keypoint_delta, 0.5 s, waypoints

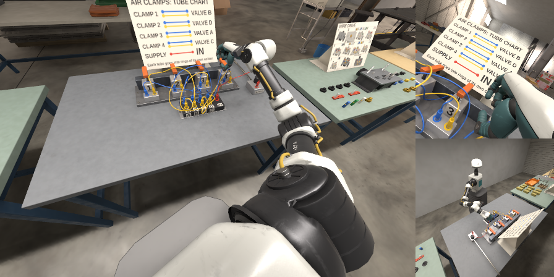R 75 334 684, -44 85 29, -43 -48 77, 13, tips 17 27 107, 17 67 108, 6 43 74, -10 40 66, -21 39 60. Base. Camera 503, 5 82 58, 100 -6 0

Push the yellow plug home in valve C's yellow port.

R463499463521496537497494507t500500500i500500500m500500500r500500499l499500500 B500500500
